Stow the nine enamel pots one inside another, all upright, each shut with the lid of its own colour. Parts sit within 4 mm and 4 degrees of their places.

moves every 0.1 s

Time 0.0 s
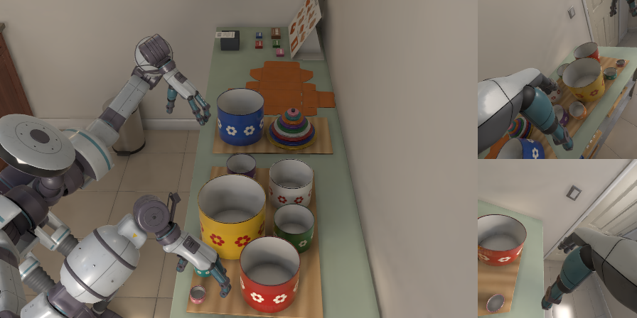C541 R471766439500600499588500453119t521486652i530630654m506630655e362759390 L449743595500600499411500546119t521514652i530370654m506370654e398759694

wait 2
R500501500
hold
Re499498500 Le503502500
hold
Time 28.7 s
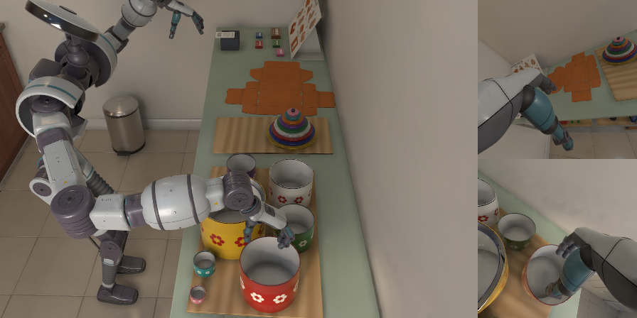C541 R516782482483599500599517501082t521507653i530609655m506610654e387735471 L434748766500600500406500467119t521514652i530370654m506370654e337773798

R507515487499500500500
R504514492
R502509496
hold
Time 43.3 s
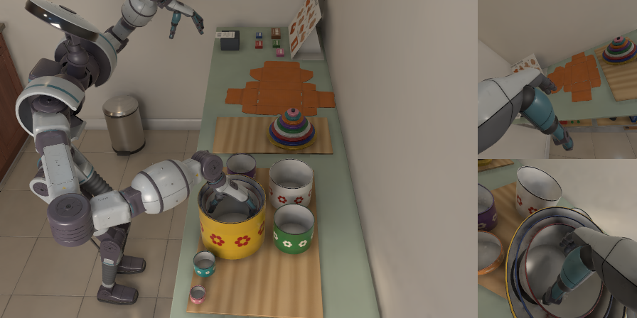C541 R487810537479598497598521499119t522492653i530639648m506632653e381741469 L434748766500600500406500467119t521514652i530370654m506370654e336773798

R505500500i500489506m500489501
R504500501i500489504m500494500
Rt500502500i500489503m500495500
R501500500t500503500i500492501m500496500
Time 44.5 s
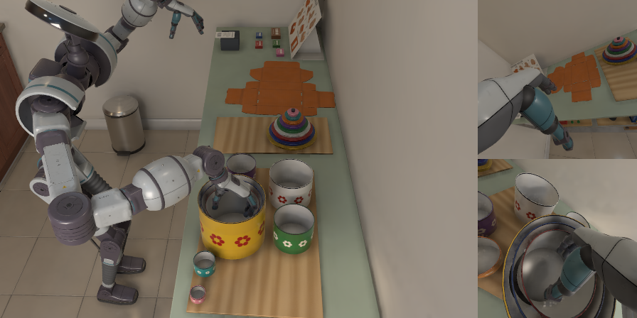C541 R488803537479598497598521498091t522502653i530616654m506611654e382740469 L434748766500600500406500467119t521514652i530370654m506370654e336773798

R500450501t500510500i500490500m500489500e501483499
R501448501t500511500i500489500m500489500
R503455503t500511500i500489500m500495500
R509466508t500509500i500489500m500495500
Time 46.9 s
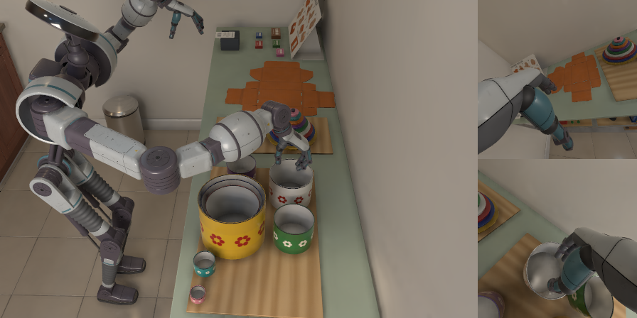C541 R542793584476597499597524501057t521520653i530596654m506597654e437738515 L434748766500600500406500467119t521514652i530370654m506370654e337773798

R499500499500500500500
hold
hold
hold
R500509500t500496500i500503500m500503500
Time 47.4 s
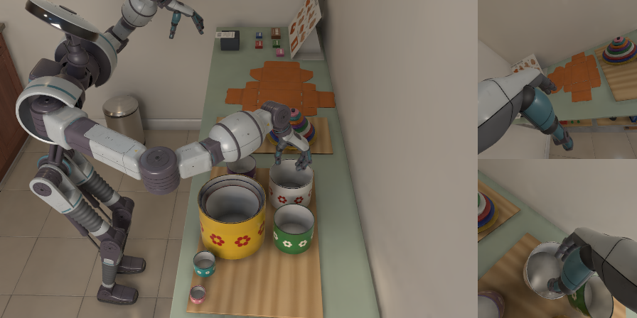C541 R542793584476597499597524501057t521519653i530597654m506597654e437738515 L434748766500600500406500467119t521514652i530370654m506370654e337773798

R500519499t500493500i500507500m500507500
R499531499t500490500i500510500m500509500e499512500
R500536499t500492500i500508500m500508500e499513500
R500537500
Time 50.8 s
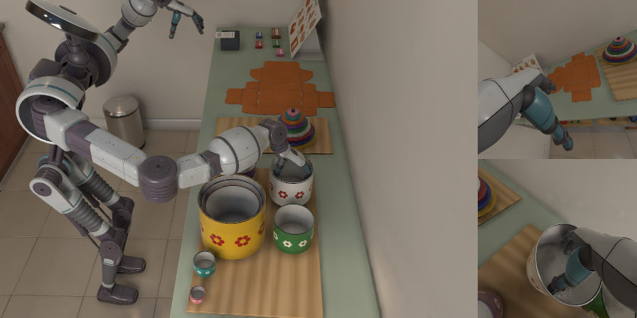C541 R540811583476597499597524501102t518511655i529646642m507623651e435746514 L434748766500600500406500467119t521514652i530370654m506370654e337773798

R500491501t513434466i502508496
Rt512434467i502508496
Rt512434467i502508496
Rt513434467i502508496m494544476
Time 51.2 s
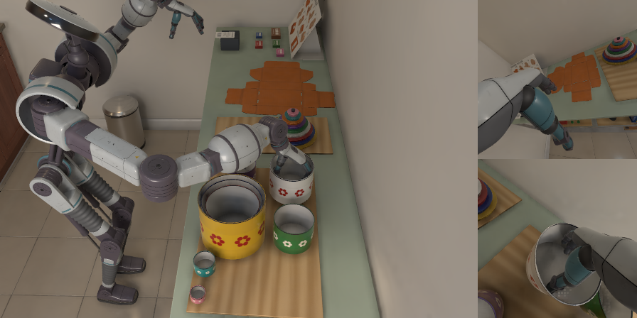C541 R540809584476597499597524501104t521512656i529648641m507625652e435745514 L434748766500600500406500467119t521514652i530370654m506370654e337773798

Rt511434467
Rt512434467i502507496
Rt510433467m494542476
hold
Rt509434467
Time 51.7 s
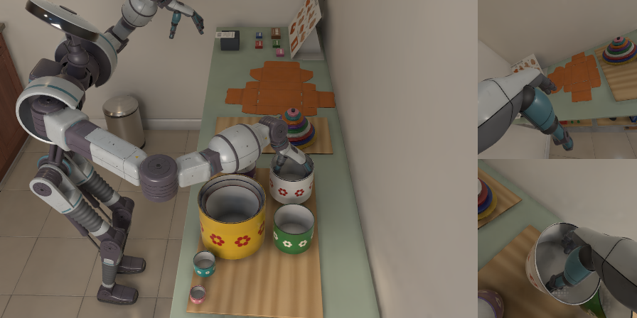C541 R540809584476597499597524501105t523513656i529649641m507627652e435745514 L434748766500600500406500467119t521514652i530370654m506370654e337773798

R500496500t509433466i503506496m493541476
R499489500t508433466
R499478499t506433467
R498466498t506432466
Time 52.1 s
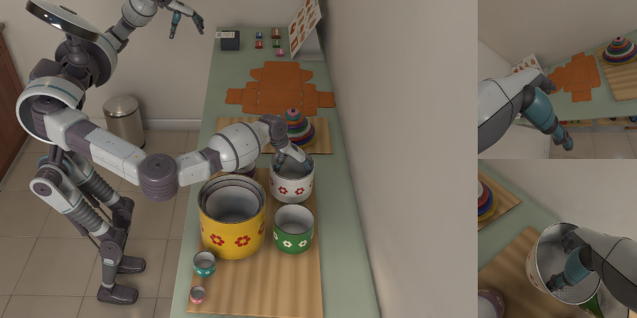C541 R540805583476597499597524501104t523514656i530649640m506628651e435744514 L434748766500600500406500467119t521514652i530370654m506370654e337773798

R496457496t506433467i502505497m493540477e498479494
R492450493t507434467e496474491
R488446490t507432466e493474488
R483446487e490476485
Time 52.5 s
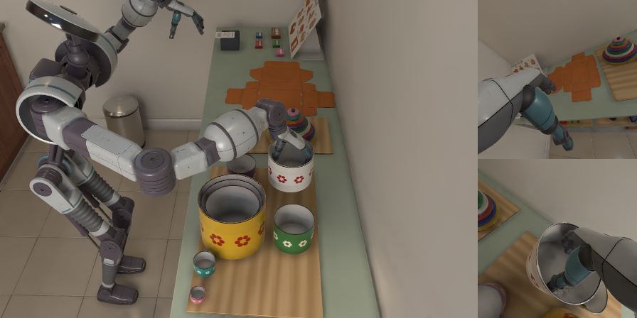C541 R537786581476597499597524501105t521514656i530650640m505628651e433735510 L434748766500600500406500467119t521514652i530370654m506370654e337773798

R479448484t508434468e486478482
R475452479499500500500t508432467e483480479
R472455477t509432467i502504498m495539477e480481477
R469460474t509433468
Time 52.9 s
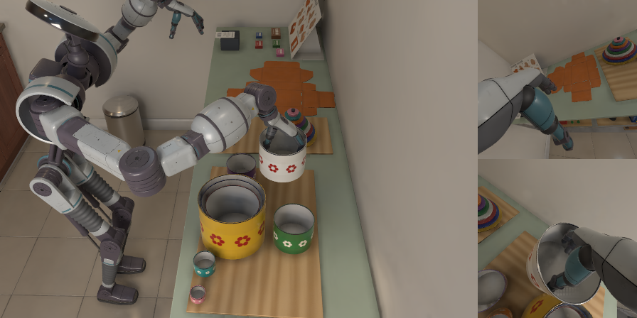C541 R529769574477597498597523501105t521514656i530650640m505629650e426726501 L434748766500600500406500467119t521514652i530370654m506370654e337773798

R466462472t510432466
R463467470499501501500t510432466
R462470469t508433467m496539477
R462471469t508431464e468489474
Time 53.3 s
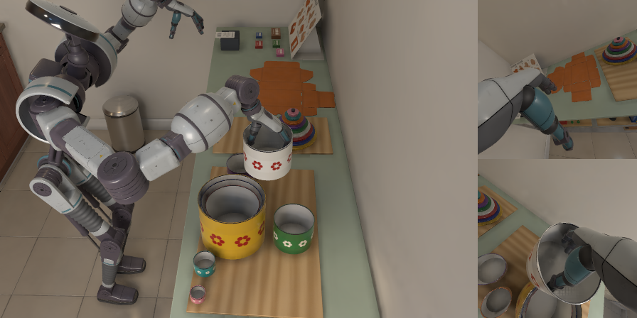C541 R515755563477597498597523500105t521514656i530650640m505629650e415722490 L434748766500600500406500467119t521514652i530370654m506370654e337773798

R462473468t507435468i501503498e464490473
R461479469t507430465i501502499
R462486470499500500500t508431465
R466496472t509435468m496540477
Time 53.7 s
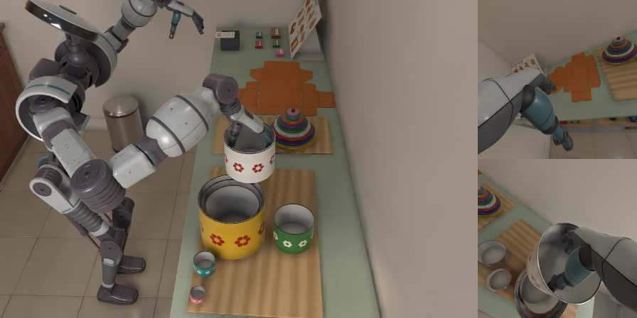C541 R497745548477597497597523500105t520514656i531650640m505629650e400720479 L434748766500600500406500467119t521514652i530370654m506370654e336773798

R471505475t509430465
R476516480500501501500t510431465i500502499m497540478
R481526484t510435468m497540477
R486537488t510430464m497540477e478511489
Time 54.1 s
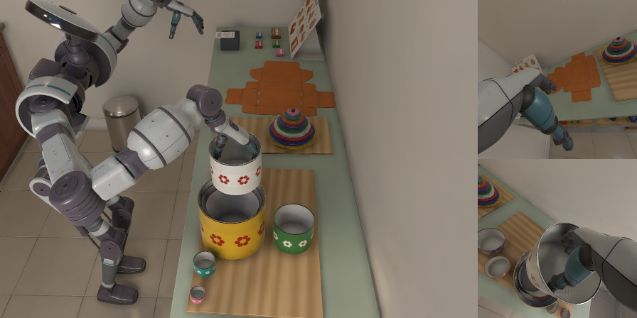C541 R487751539477597497597523499106t521514656i531650640m506630650e388724472 L434748766500600500406500467119t521514652i530370654m506370654e336773798

R489545492499500500500t511431465i500501499e481512491
R494545496t511435468e487512494
R497540498500500500500t511430464i499501499m497539477
R499529499t511431464
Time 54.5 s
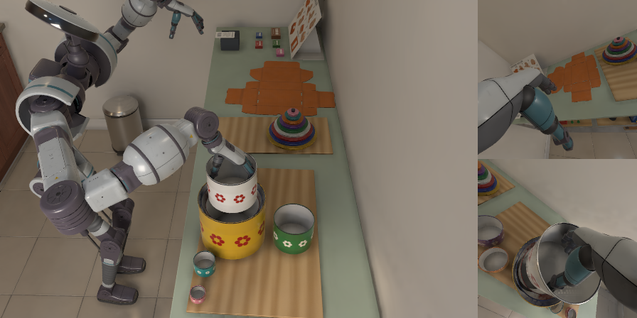C541 R484769537476597497597524499106t521514656i531650640m506630651e382729469 L434748766500600500406500467119t521514652i530370654m506370654e337773798

R500519500t512435468
R500508501t512430464
Rt512431464
Rt512435468i499501500m497538477
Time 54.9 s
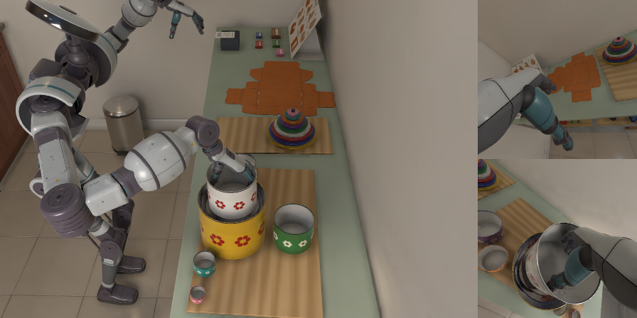C541 R484775537476597497597524499106t523514656i530650640m506630651e381731469 L434748766500600500406500467119t521514652i530370654m506370654e337773798

Rt511430464i499500500
hold
Rt511435468m496539477
Rt511430464i501500500m495540477
Rt511431464
Rt511435468i501499500
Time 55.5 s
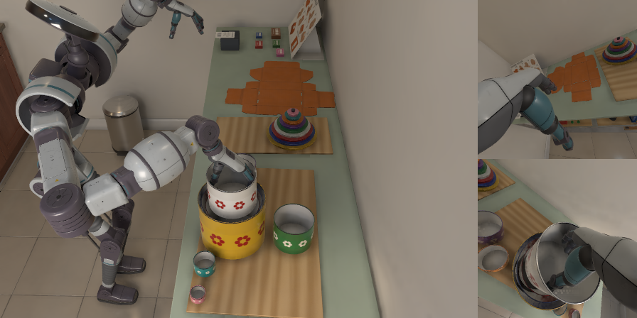C541 R484775537476597497597524499105t523514656i530649640m507629650e381731469 L434748766500600500406500467119t521514652i530370654m506370654e337773798

R500500500498500499500t510430464m494540477
R499502500497500499500t510431464
R499506500497500499500t510435468m494539477
R499509501498500500500t510430464m494539477
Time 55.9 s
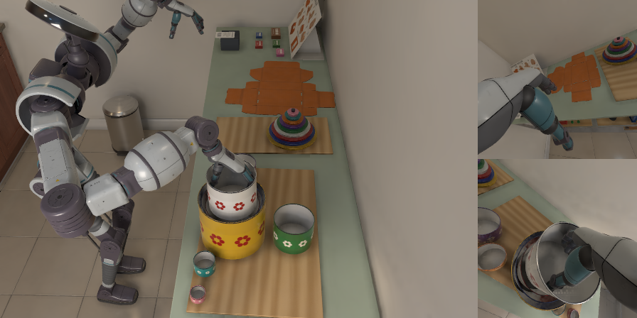C541 R484776537477597494597523498105t523514656i530648640m506629651e381731469 L434748766500600500406500467119t521514652i530370654m506370654e337773798

R499512501
R499515500
R499521500
R500527500t510435468
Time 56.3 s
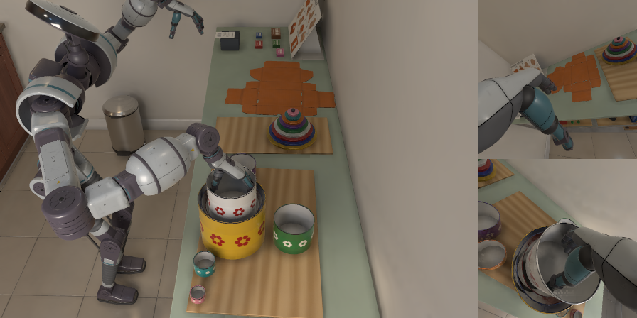C541 R483785537476597493597524498105t523514656i530648640m506629651e381733469 L434748766500600500406500467119t521514652i530370654m506370654e337773798

R500532500t510430464e499506500
R500534500
R499535500t510435468
R499535501t510430464
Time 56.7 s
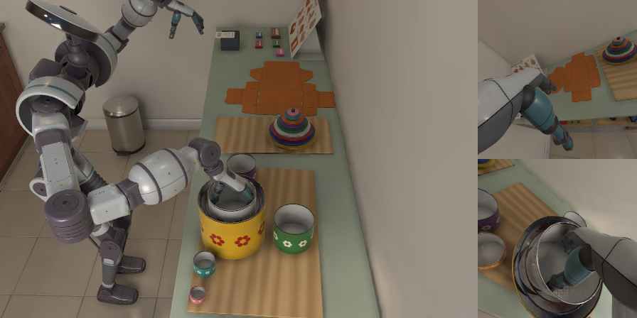C541 R483800537476597493597524498105t523514656i530648640m506629650e381737469 L434748766500600500406500467119t521514652i530370654m506370654e337773798

R499534500
R499532500t510435468
R499526500t510430464
R500518501e500502500
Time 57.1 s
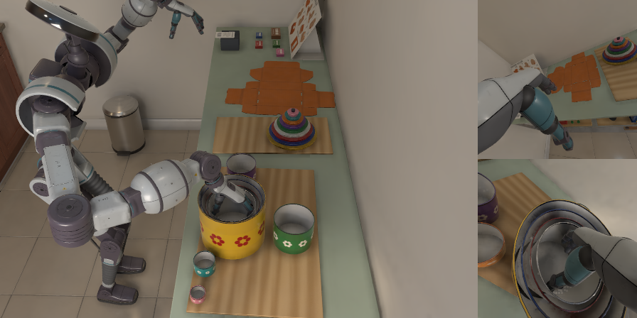C541 R483813537476597493597524498105t523514656i530648640m506629651e381741469 L434748766500600500406500467119t521514652i530370654m506370654e337773798

R500512501t510435468
R500507501t510430464
R500503500
R500500500t510435468
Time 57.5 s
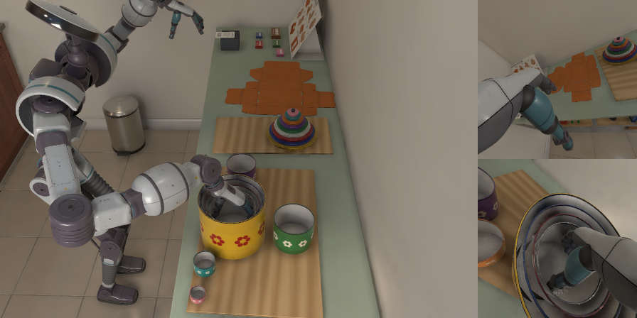C541 R483816537476597493597524498105t523514656i530648640m506629651e381742469 L434748766500600500406500467119t521514652i530370654m506370654e337773798

Rt510430464
Rt509431464
Rt510435468
Rt510430464
Rt509431464m495539477
Rt509435468
Rt504439474i500500501m498520495
R501499500t500451483i500496504m499508501
R502499500t500458487i500493506m500500503
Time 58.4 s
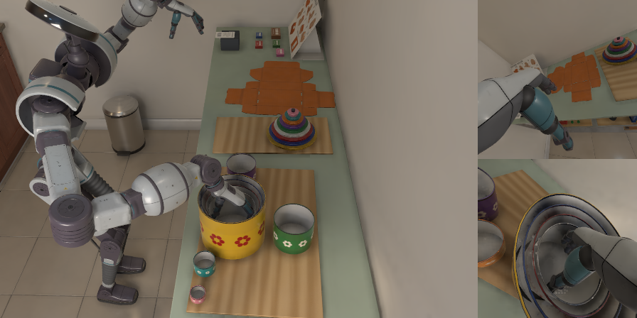C541 R483816537476597493597524498107t521512656i530648641m506631652e381742469 L434748766500600500406500467119t521514652i530370654m506370654e337773798

R501500501t501465489i500492506m500497501
R501501501t503473492i500492506m500498499
R501501500t502478495i500490507m500497499
R501501500t502482497i500489506m500496499
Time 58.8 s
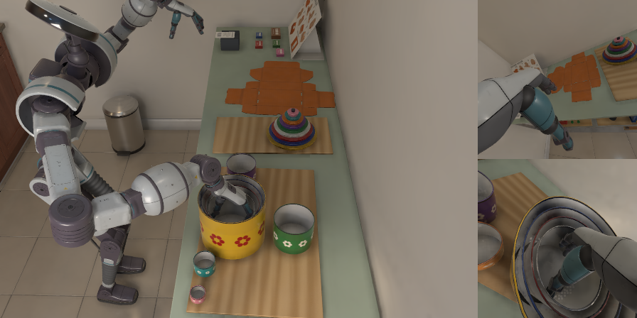C541 R485815537479597493598521498104t519504655i530638650m506618656e381742469 L434748766500600500406500467119t521514652i530370654m506370654e337773798

R501502501t502486498i500488504m500495499
R502502501t502491498i500488502m500496499
R503501500t501495498i500491501m500496499
R503500500t501499498i500492500m500497499
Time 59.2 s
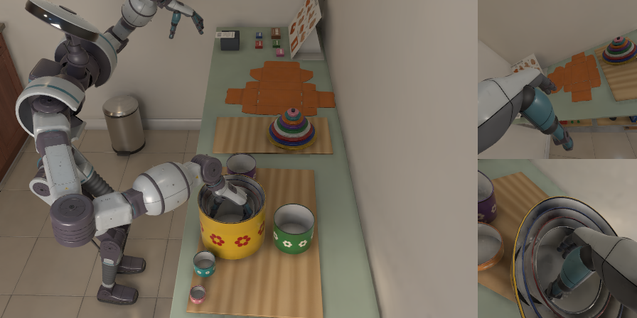C541 R485815537478597493598522498094t521500655i530620655m506608655e382742470 L434748766500600500406500467119t521514652i530370654m506370654e337773798

R503500500t500503499i500492500
R503500500500500501500t500506499i500490500
Ri500495500
Rt501511501i500493501m500496500
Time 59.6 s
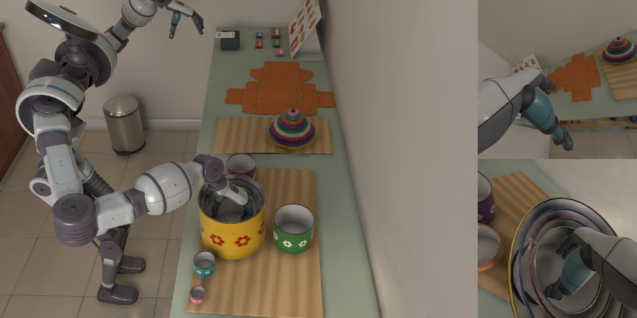C541 R486815537477597493597523498082t521506654i530610655m506606654e383742470 L434748766500600500406500467119t521514652i530370654m506370654e337773798

Rt501524499i500484500m500491499
Rt502533497i499478499m500489499
Rt501527496i500481498
Rt499483500i500510500m500508501
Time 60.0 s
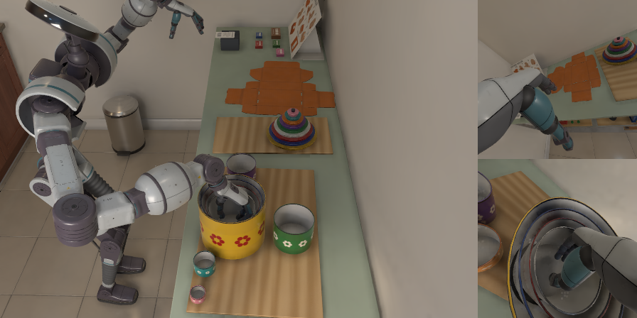C541 R486815537477597493597523498042t523532652i529592655m506596653e383742470 L434748766500600500406500467119t521514652i530370654m506370654e337773798

hold
hold
hold
hold
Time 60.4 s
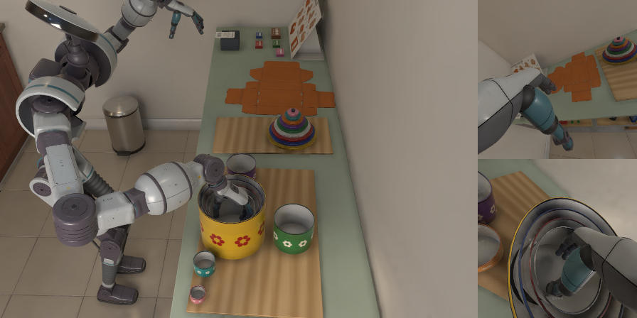C541 R486815537477597493597523498074t521511653i530605655m506605654e383742470 L434748766500600500406500467119t521514652i530370654m506370654e337773798

R500487500t500505500m499500500
R500473500t500509500i500497500m500496500
R500456500t500512500i500493500m500492500
R500448500t500511500i500490500m500490500e500483499
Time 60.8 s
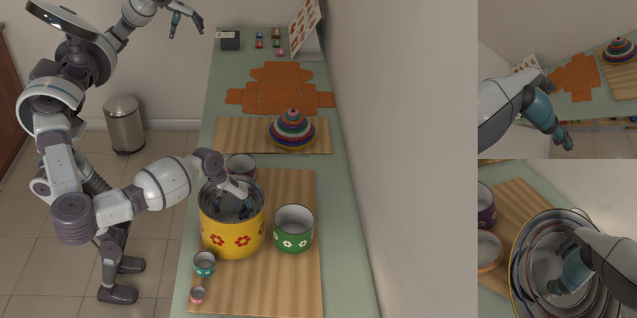C541 R486806537477597493597523498064t521518653i530603655m506602654e383740470 L434748766500600500406500467119t521514652i530370654m506370654e337773798

R501441500t500510500i500489500m500489500e502480500
R502443500t500509500i500489500m500489500e504482501
R506453499t500508500i500489500m500489500e506487502
R514463498t500502500i500494500m500495500e512490505
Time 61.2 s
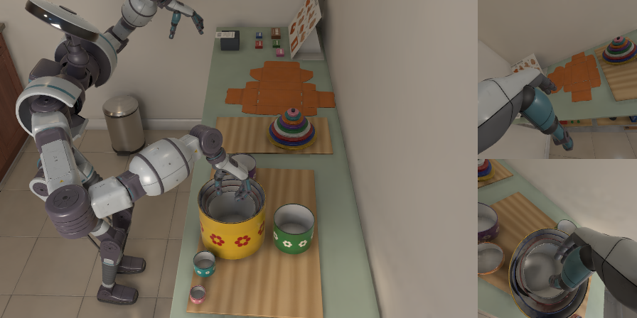C541 R487783537477597493597523498039t521529653i530589655m506588655e384733470 L434748766500600500406500467119t521514652i530370654m506370654e337773798

R525476497501499501500t500502500i500495500m500496500e518493508
R536486496t500505499i500495499e525496512
R547495494502499500500t500500499i500498500e531499516
R554502493t500501500e533501518
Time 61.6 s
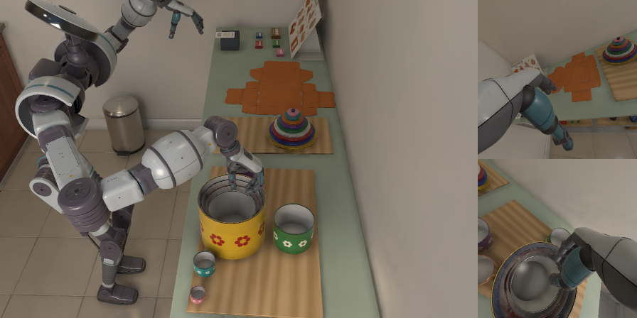C541 R498776536476597494597524499030t521533653i530583655m506584655e393731474 L434748766500600500406500467119t521514652i530370654m506370654e337773798

R556510492502499500500e534504520
R555512492
R550515492501499499500
R544517494501500499500
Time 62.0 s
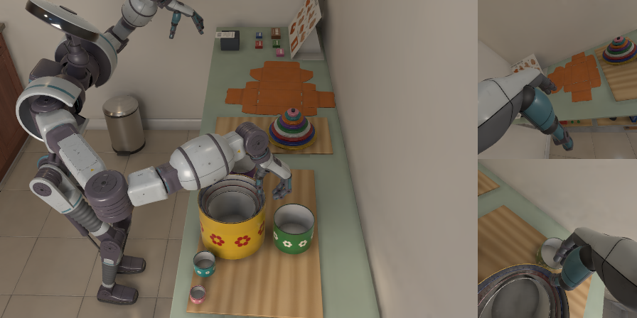C541 R523780533475597497597525501031t521532653i530584655m506584655e408733484 L434748766500600500406500467119t521514652i530370654m506370654e337773798

R537520495501500499500
R532522496501500498500e519507516
R525525496
R519527496
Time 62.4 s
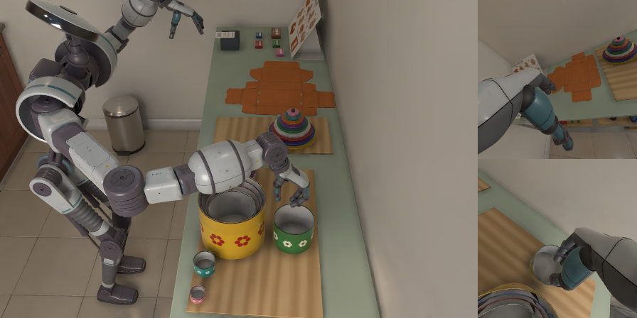C541 R535787532475597499597525502031t521532653i530584655m506584655e417736492 L434748766500600500406500467119t521514652i530370654m506370654e337773798

R512527498500499499500
R507524499
R503515500
R501506499
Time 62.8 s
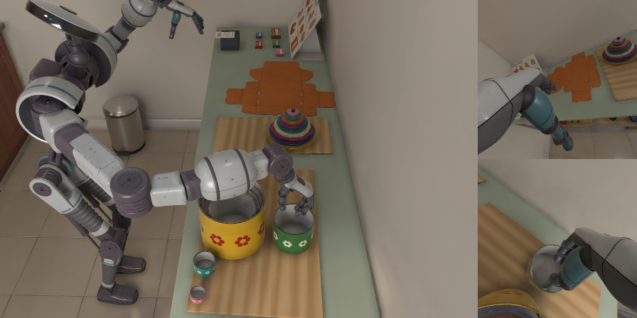C541 R540798531476597499597524503031t521532653i530584655m506584655e419740494 L434748766500600500406500467119t521514652i530370654m506370654e337773798

hold
hold
hold
hold
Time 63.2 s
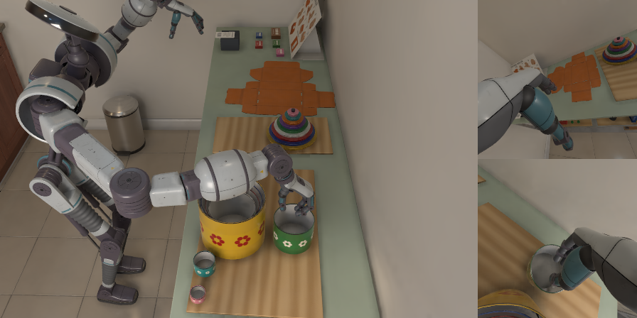C541 R540798531476597499597524503031t521532653i530584655m506584655e419740494 L434748766500600500406500467119t521514652i530370654m506370654e337773798

R500509500500501500500t500497500i500503500m500503500
R499519500t500493500i500507500m500507500
R499529500t500490500i500510500m500510500
R500533500t500491500i500509500m500509500e500511502
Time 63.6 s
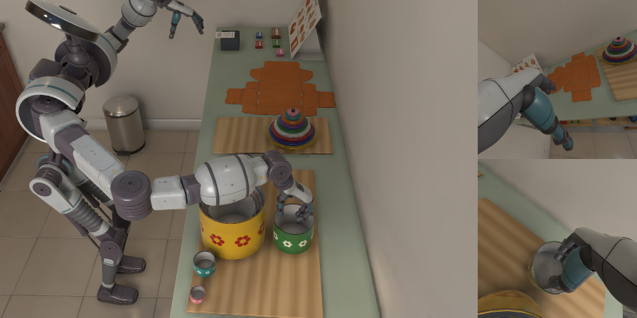C541 R540805531476597499597524502043t521526653i530590655m506590655e419743494 L434748766500600500406500467119t521514652i530370654m506370654e337773798

R500535500m500505500e500511502
R500534500e500512502
R499530500e500512502
R500521500
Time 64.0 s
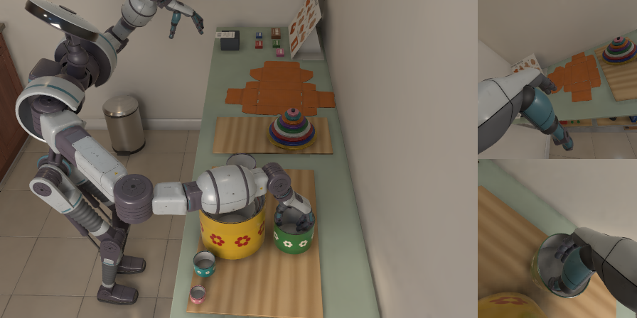C541 R540819531476597499597524502051t521523653i530596655m506594655e419748495 L434748766500600500406500467119t521514652i530370654m506370654e337773798

R500513499
Rt501497500m500503500
hold
Rt501496500
R500500500m499504500
Rt500495501
Rt501492501i500502500m499506500
R499501500t501487501i500505500m499511500
Rt501482499i500508499m499516499
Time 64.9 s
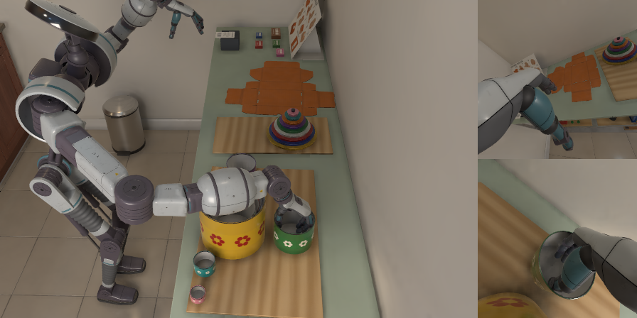C541 R540821531476597499597524502053t521523654i530597655m506594654e419749495 L434748766500600500406500467119t521514652i530370654m506370654e336773798

R499502500t501477499i500510500m499521499
R499503499t502469498i500511500m499525499
R499503499t503461496i500511500m499529498
R499504499t504453494i500511500m499533497
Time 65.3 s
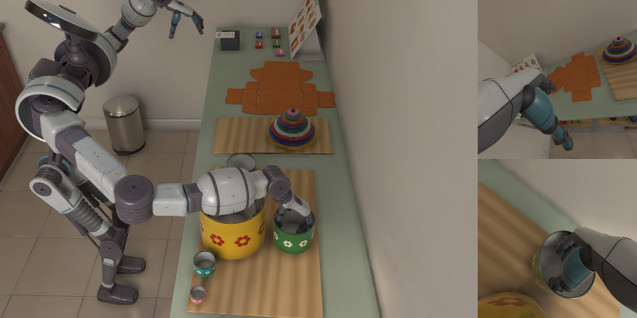C541 R539821531476597499597524502058t520524654i530609655m506597655e419749495 L434748766500600500406500467119t521514652i530370654m506370654e336773798

R498504499t502445490i500511500m499545493
R498504499500500500500t503438486i500509500m499550491
R498505499t508433480i500510499m498553489
Rt510428476i500510498m497558483
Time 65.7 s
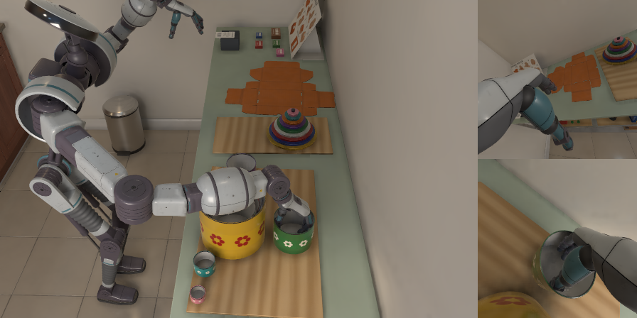C541 R539821531475597499597525501073t516521656i530624655m507606659e419749495 L433748766500600500406500467119t521514652i530370654m506370654e336773798

R499506498t513428476
R498505498t514427476
Rt514426475m496550481
R499500499t515426475
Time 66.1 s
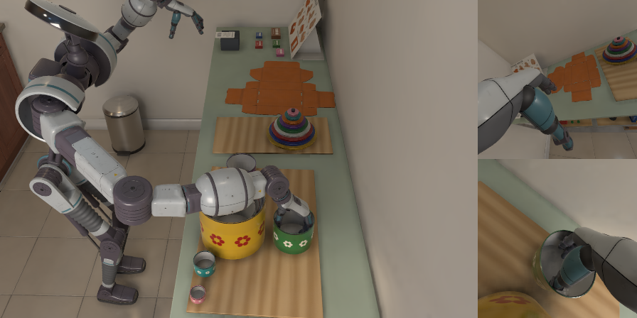C541 R539821531476597498597524502079t517521656i530631653m507610660e418750495 L434748766500600500406500467119t521514652i530370654m506370654e336773798

R499495499t516426475m496549481
R499487500t518426474m495549481
R500479501m495549481
R500476501t517425474m495549482
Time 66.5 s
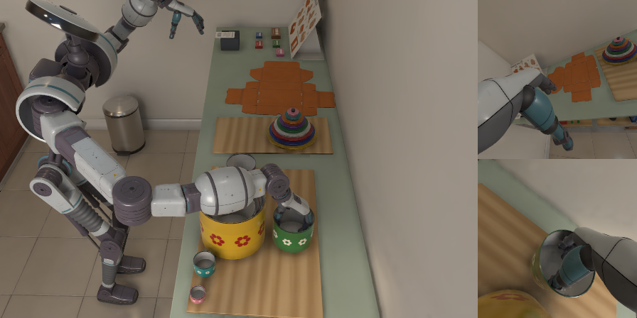C541 R539818530476597499597524502077t521522657i530631653m507607659e418748494 L434748766500600500406500467119t521514652i530370654m506370654e337773798

R500481501
R500488500t517425474m494550483
Rt516425473
Rt516425473
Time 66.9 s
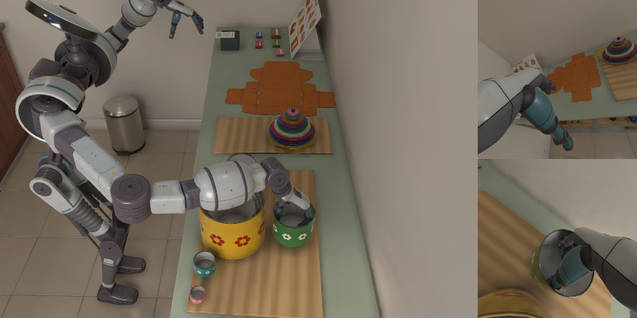C541 R538812530476597499597524502076t524521657i530631653m507605659e418746494 L434748766500600500406500467119t521514652i530370654m506370654e336773798

R500499500t518425473
Rt517426473
Rt518426472m493553482
Rt514426472
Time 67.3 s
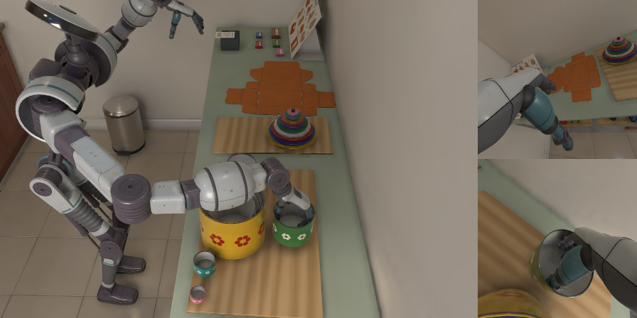C541 R538812530476597499597524502076t527521657i530631653m507604659e418746494 L434748766500600500406500467119t521514652i530370654m506370654e336773798

Rt512425472
Rt511425473
R500497500t510426473
R500489500t508426473m493553483
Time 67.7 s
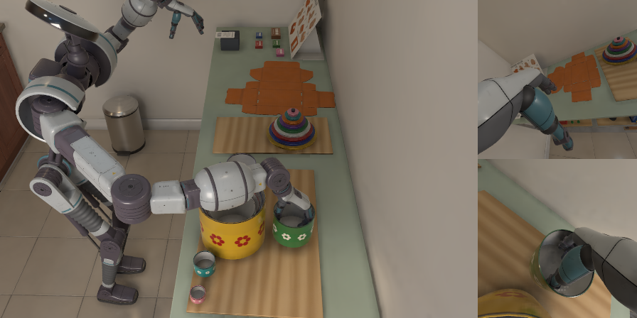C541 R539812530476597499597524502076t526521657i530631653m506604659e418746494 L434748766500600500406500467119t521514652i530370654m506370654e336773798

R500479501t506426473e500489498
R500467501t506426473e499484497
R500458501t507427473m494553482e500482498
R500450500m495553482e501480499
